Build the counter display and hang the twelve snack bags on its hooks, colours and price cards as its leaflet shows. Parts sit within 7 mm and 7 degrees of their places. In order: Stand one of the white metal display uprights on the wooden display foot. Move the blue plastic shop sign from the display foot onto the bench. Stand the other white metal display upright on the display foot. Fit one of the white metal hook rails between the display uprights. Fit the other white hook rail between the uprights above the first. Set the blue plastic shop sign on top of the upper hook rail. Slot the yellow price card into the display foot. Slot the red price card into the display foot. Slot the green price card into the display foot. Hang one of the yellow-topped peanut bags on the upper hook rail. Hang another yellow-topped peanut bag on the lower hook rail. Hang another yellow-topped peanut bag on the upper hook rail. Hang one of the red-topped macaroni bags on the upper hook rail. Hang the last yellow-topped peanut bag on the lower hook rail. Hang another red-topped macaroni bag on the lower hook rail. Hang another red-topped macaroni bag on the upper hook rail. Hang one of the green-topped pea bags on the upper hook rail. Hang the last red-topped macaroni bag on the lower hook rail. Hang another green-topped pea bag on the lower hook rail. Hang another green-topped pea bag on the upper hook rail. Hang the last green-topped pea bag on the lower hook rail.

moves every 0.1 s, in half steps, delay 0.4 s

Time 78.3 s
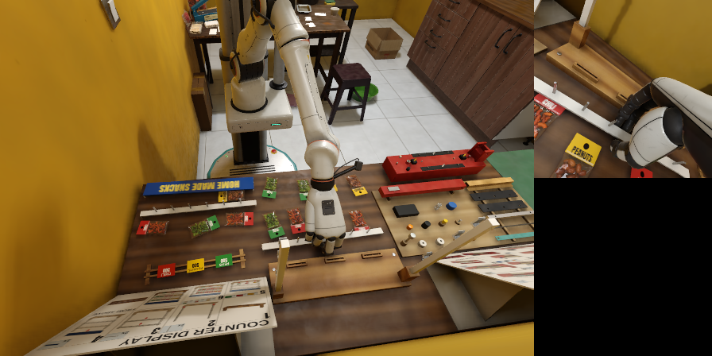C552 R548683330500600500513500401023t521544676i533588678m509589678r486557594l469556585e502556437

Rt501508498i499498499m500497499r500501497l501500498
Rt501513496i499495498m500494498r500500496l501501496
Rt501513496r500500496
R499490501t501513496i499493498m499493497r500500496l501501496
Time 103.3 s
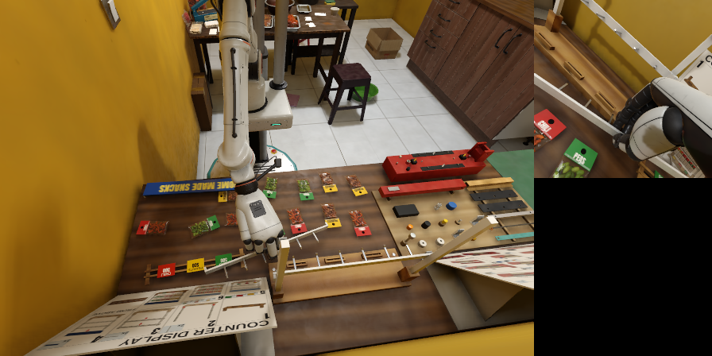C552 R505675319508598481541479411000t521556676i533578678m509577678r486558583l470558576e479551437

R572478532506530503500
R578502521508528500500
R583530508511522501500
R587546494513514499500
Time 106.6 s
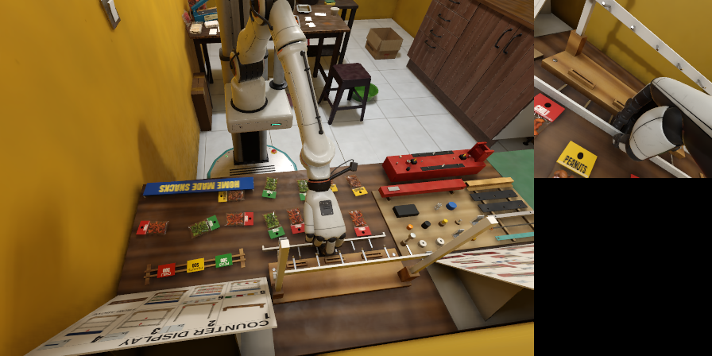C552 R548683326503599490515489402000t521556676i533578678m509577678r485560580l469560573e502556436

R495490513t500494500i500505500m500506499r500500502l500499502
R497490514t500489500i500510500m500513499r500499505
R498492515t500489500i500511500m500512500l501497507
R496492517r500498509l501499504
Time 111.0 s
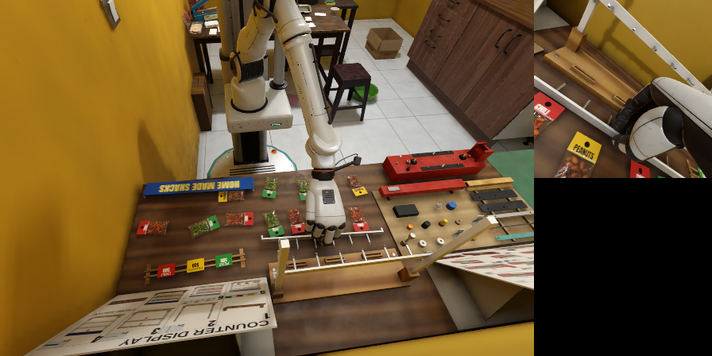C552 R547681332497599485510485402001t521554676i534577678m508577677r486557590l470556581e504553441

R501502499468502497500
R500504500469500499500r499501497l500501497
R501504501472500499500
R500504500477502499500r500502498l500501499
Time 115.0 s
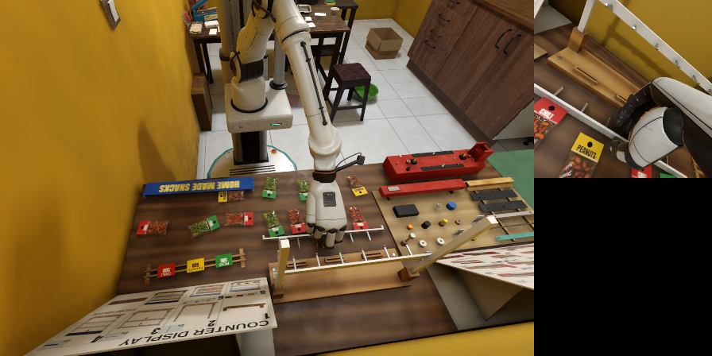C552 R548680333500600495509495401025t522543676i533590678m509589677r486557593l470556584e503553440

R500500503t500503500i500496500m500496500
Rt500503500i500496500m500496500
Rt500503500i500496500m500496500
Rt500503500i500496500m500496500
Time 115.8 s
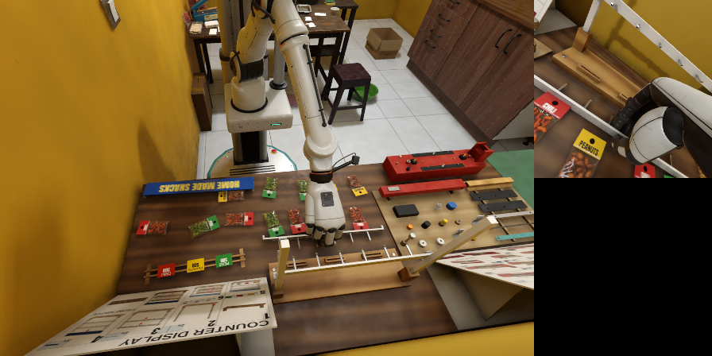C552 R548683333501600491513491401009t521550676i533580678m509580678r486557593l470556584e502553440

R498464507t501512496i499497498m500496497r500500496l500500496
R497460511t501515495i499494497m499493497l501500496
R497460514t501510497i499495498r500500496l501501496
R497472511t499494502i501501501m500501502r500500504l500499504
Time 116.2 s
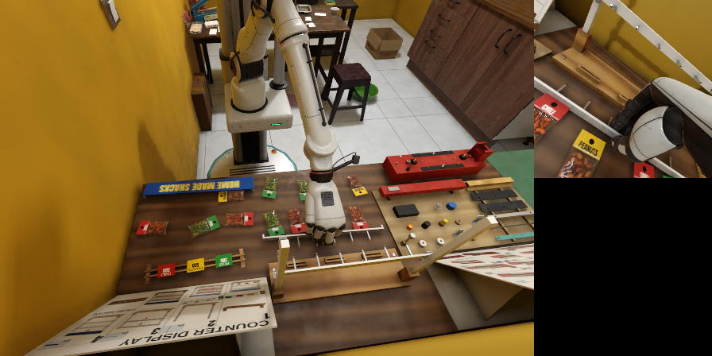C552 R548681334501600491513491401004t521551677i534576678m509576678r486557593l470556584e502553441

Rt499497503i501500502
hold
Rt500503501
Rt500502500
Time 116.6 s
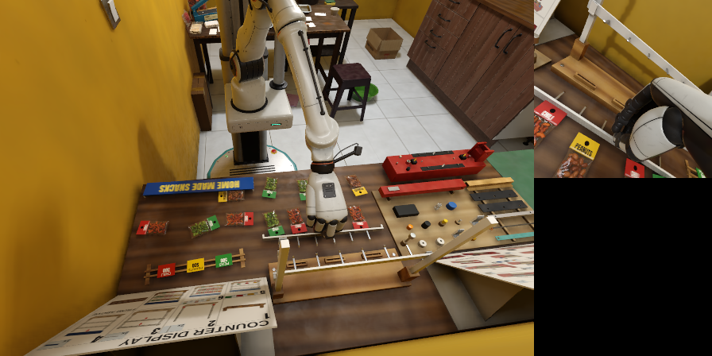C552 R548673335502600491513491401000t522560674i533574677m508572676r486557589l470556580e500549446

R497504500t500498500i500503500m500503500
R499510496t500492500i500509500m500509500
R500514494501500501500t500489500i500517502m500513500
R499514496t500491500i500511500
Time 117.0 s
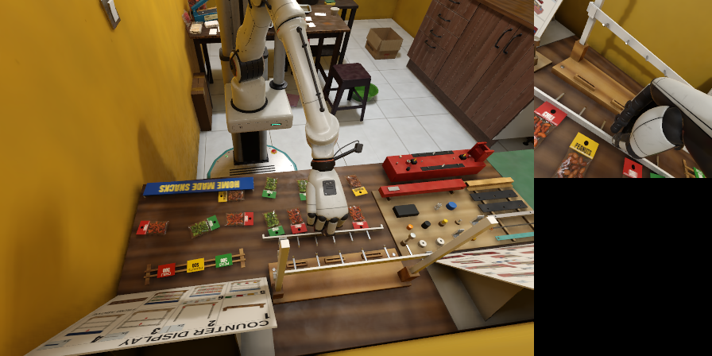C552 R548672336501600491513491401000t521557677i534574679m509574678r486557594l470555585e499548446

R499512496
R497510497
R499514499
R499518501
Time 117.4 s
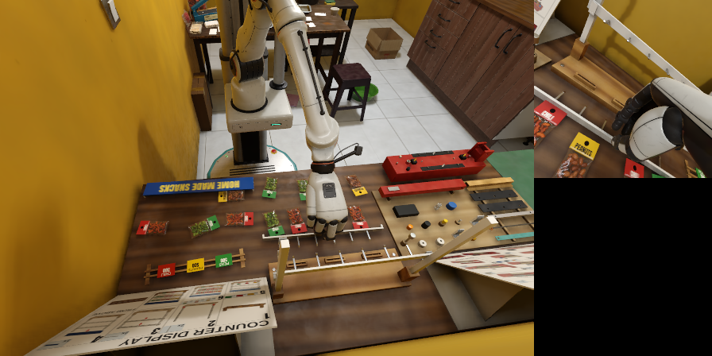C552 R548675335501600492513492401011t521551677i534583679m509582678r486557594l470555585e500550445

R499518501
R499514501
R499512501
R499508501
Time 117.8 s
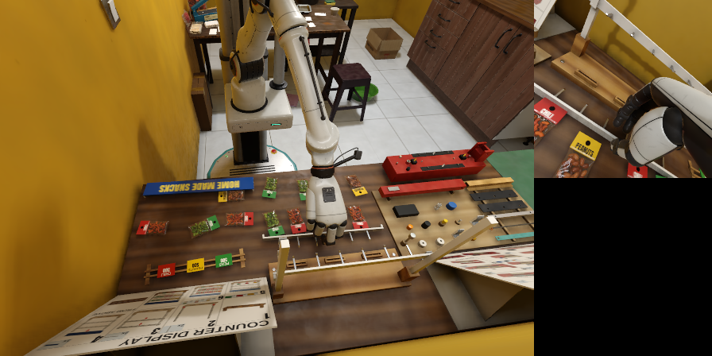C552 R548677334501600492513492401021t521546677i534588678m509587678r486557594l470555585e501551442

hold
hold
Rt500505500i500496500m500497500
Rt500507500i500494500m500495500
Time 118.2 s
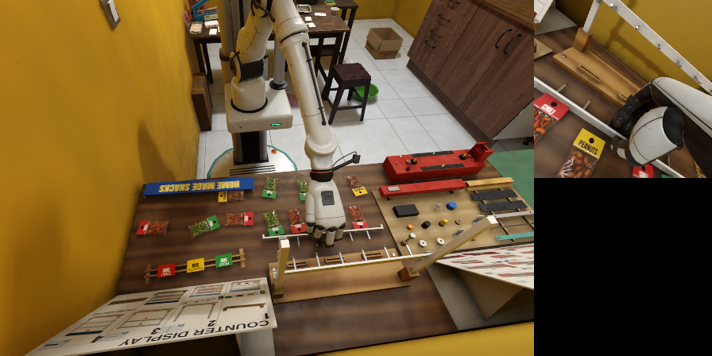C552 R548682334501600492513492401021t521546677i534588678m509587678r486557594l470555585e502553441

Rt500507500i500494500m500495500
Rt500506500i500493500m500495500
Rt500505500i500493500m500495500
Rt500506500i500493500m500495500
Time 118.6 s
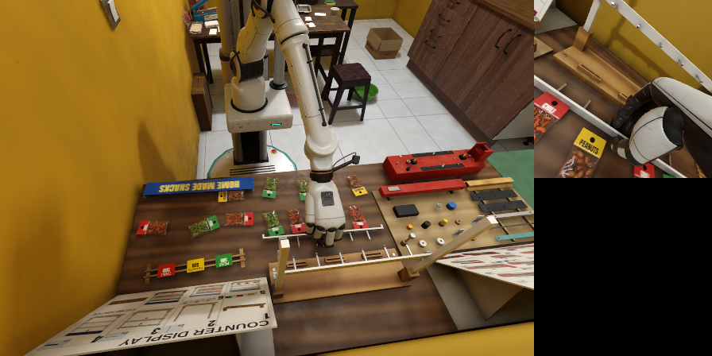C552 R548682334501600492513492401017t521548677i534586678m509586678r486557594l470555585e502553440

Rt500501499i499498499m500495500
Rt500504499i499496499m500499500
Rt501510497i498494498m500498498r499500499l501501498
Rt502517495i498491497m500496497r500500496l501501496
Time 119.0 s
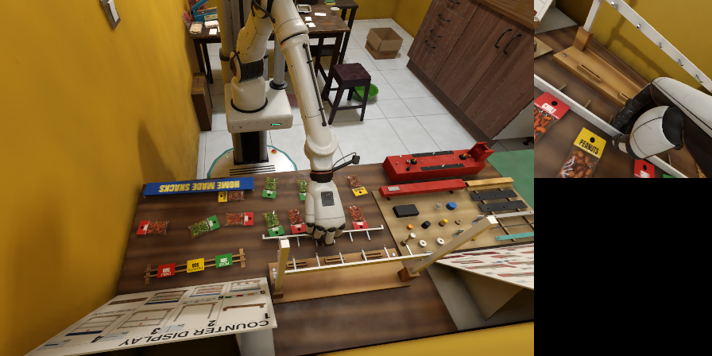C552 R548682334501600492513492401003t521554678i534578679m509579678r486557594l470555585e502553440

Rt502520493i498489496m499493496
Rr500500496l501501496
R499496501r500500496l501501496
R499492501r500500496
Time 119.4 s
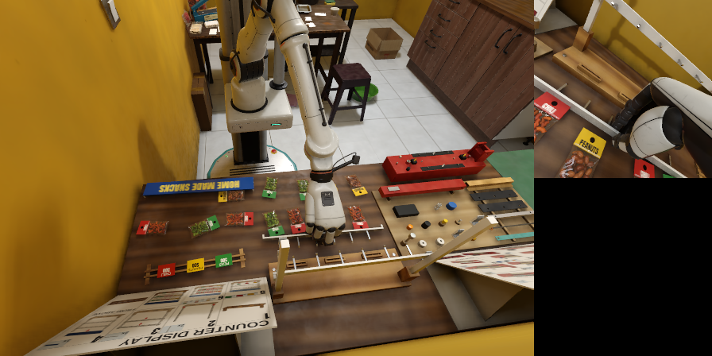C552 R548682334501600492513492401002t521555677i534577679m509578678r486557593l470556584e502553440

R499486501r500501496l500501497
R497482503r499501496l500501497
R497480503
R499478501r499501496l500501497
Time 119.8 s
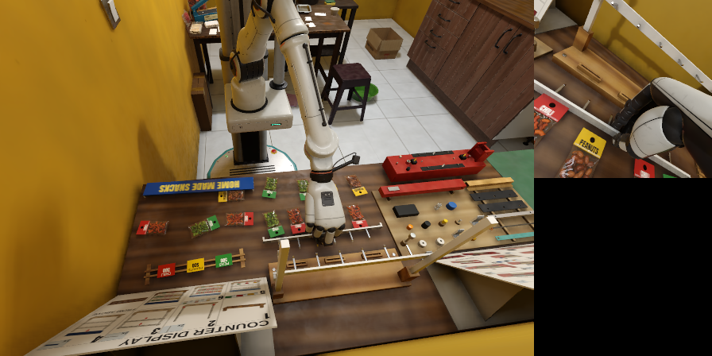C552 R548682334501600492513492401000t521556677i535576679m508578678r486557587l470557578e502553440

R499480501
R499482501
R499488501r500502499l500501499
hold
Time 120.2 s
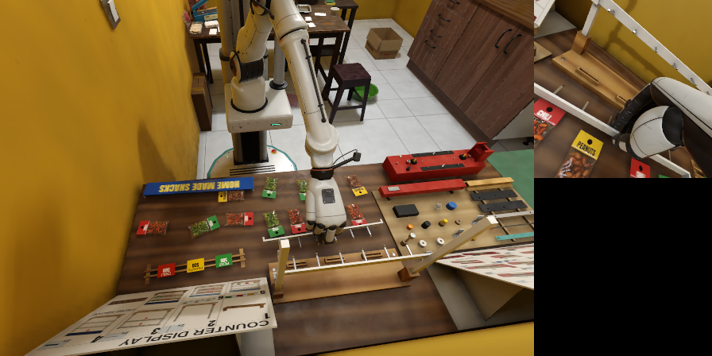C552 R548679334501600492513492401000t521556677i535576679m508578678r486558583l470558575e502552442

hold
Rr500502499
hold
R501488504501500499500
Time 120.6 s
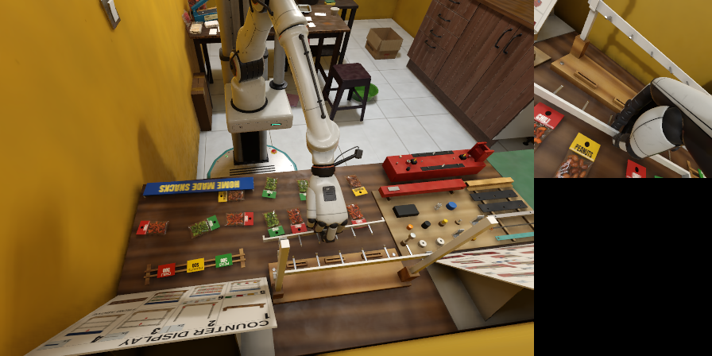C552 R548676334501600492513492401000t521556677i535576679m508578678r486559580l469560573e501551443

R508474506502498496500
R523458514499494490500
R538450524498490483500
R544452528497488479500
R538462524497488481500
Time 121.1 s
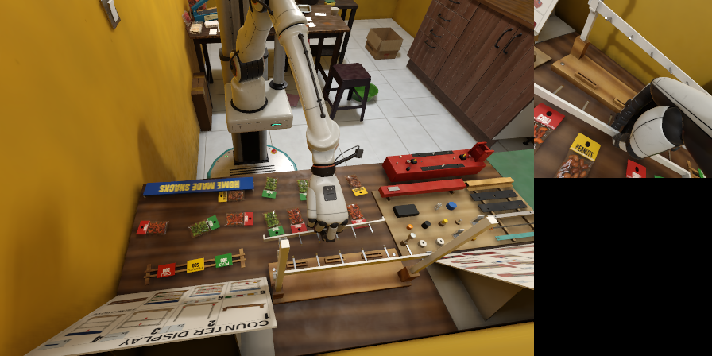C552 R549676334501600493513493401000t521556677i535576679m508578678r486561579l469560572e501550444

R534470523497490481500
R536470522495490480500
R540464523490490477500
R543462526488490475500
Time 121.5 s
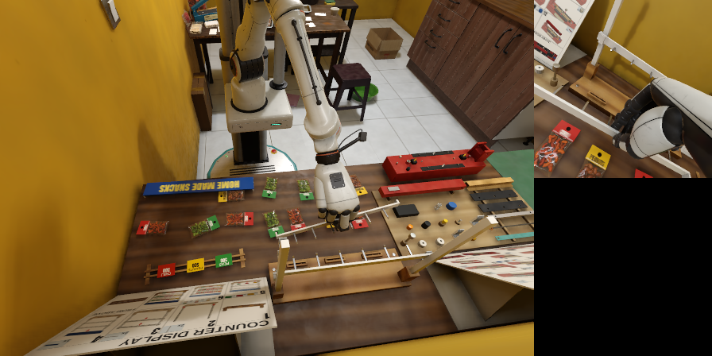C552 R557666338512599491519489402000t521556677i535576679m508578678r486561579l469560572e498546449

R536464524486492475500
R529468520483496475500
R521470514481500476500
R509476510480502481500
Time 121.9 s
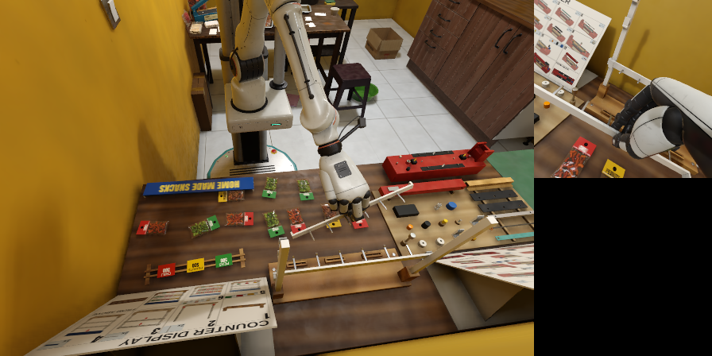C552 R567657343529595487525480405000t521556677i535576679m508578678r486561579l469560572e496544454

R500484508481504485500
R490490507481508488500
R477500505479512492500
R467510506478516496500
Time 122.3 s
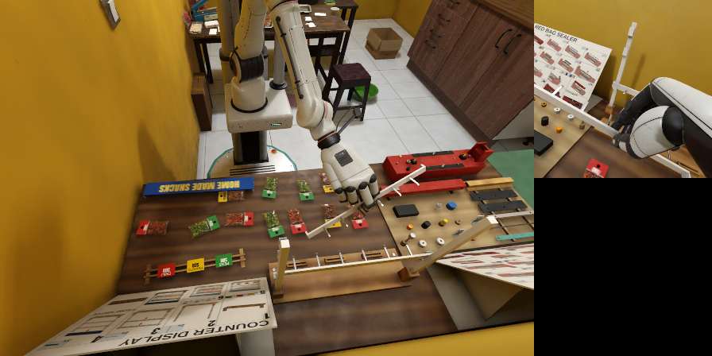C552 R574650346545586476522463410000t521556677i535576679m508578678r486561579l469560572e495542458

R459520508480518502500
R451532509481520506500
R443542511483522510500
R440550517485522516500
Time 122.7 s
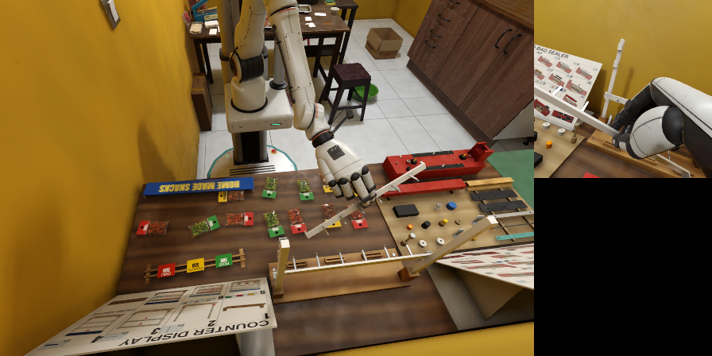C552 R571648346549577460512448415000t521555677i535576679m508578678r486561579l469560572e495542458

R438556521489522521500
R439562525490520522500
R445568529492516524500
R453568526496514522500
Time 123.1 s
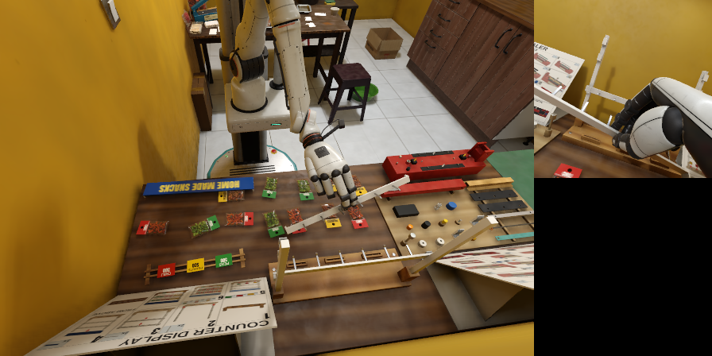C552 R559656347537572442503437423000t521555677i535576679m508578678r486561579l469560572e499544455

R468560518498510515500
R484546512498506510500
R494524505
hold
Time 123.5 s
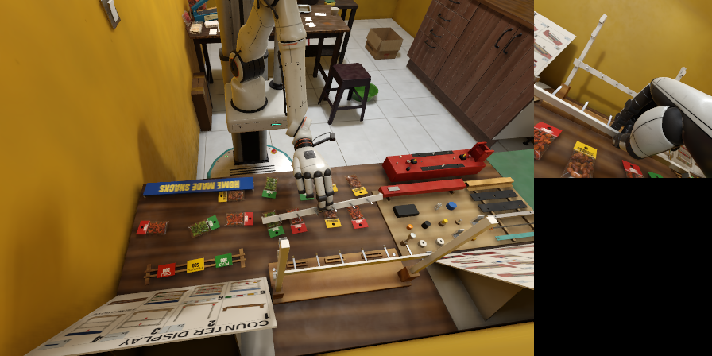C552 R547667351519572433503432427000t521555677i535576679m508578678r486561579l469560572e505549449

hold
hold
hold
R500506503
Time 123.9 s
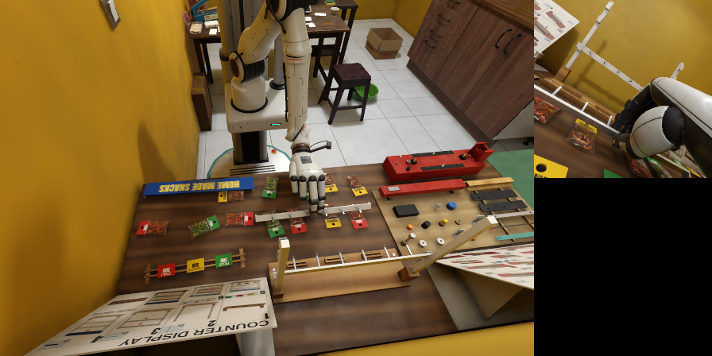C552 R542677353509572431505431428000t521555677i535576679m508578678r486561579l469560572e512555443

R500512503500502500500
R499512501
R499506501499502499500
hold
hold
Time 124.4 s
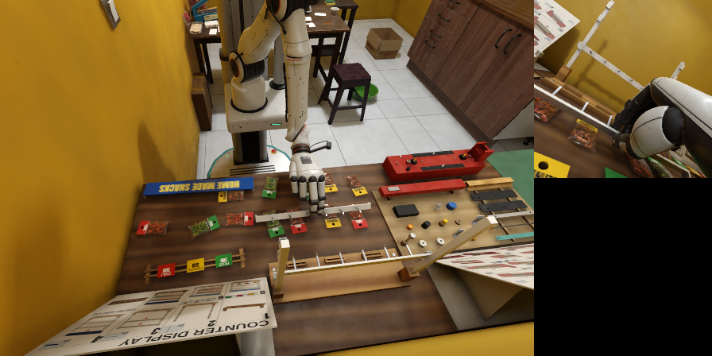C552 R542679353509572432505431428000t521555677i535576679m508578678r486561579l469560572e512555443

hold
R497502503508498500500t502509497i498495498m500496498
R498502504518496502500t500499500i500499500m500499500
R497500506527496506500i500501500m500501500
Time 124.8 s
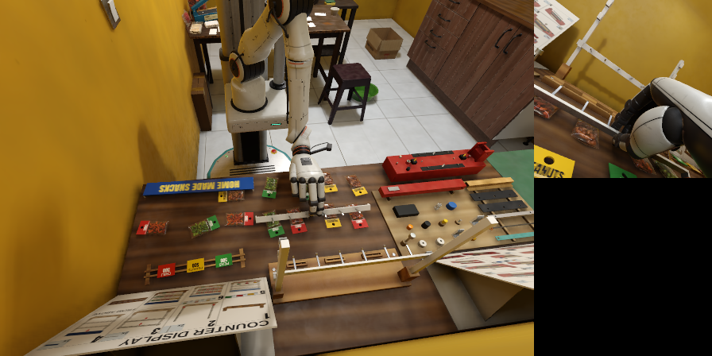C552 R542680353509572431503431428000t521556677i535576679m508578678r486561579l469560572e514557441

R495498507531496507500t500499500i500501500m500502500
R497496508532496506500t500500499i500501500m500502500
R497496508532496506500t500499499i499501499m500502499
R497494508529496506500t501495499i499505498m500507499r500498505l501497503
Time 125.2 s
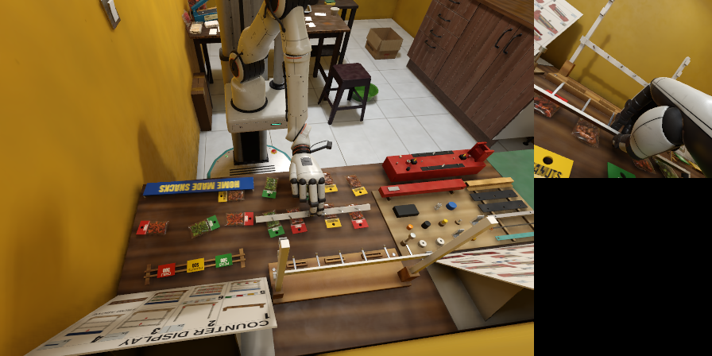C552 R542681354509578438506437422004t520553677i535577679m508579678r486561579l469560572e511555443

R497496508527496506500t501487499i498507497m500513499l500498504
R497494506524498503500t501488500i499516498m500514500r500497509l501497508
R497492500524500503500t500493500i499514498m500506500r500499506l500499505
R497490494524500503500i499509500m500499500r500500505
